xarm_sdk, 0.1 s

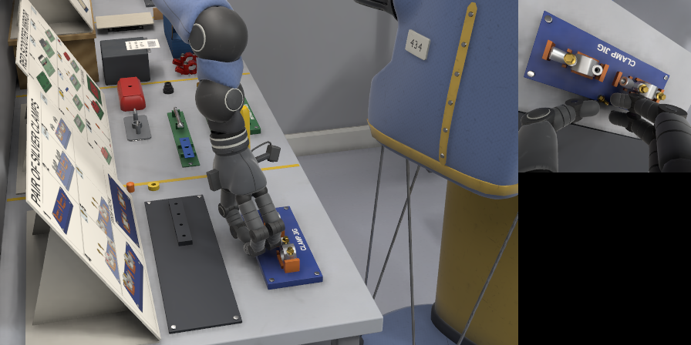R 608 30 17, -7 21 -98, 10 97 20, 14, tips 0 -19 159, 15 17 160, -15 18 160. Base. Camera 1287 977 813, -52 -70 -49, -80 60 -2
arm.set_servo_cartesian([608.5, 30.2, 16.9, 168.6, -5.1, 175.0])
arm.set_gripper_position(78)
arm.move_thumb(0.0, -19.0, 158.6)
arm.move_index(15.2, 17.5, 160.3)
arm.move_middle(-15.2, 17.7, 160.2)
base.move(0.0, 0.0, 0.0)

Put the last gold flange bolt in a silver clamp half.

arm.set_servo_cartesian([608.8, 30.2, 16.8, 168.6, -5.0, 175.0])
arm.set_gripper_position(71)
arm.move_thumb(0.0, -16.4, 158.6)
arm.move_index(15.2, 15.5, 160.2)
arm.move_middle(-15.2, 15.8, 160.1)
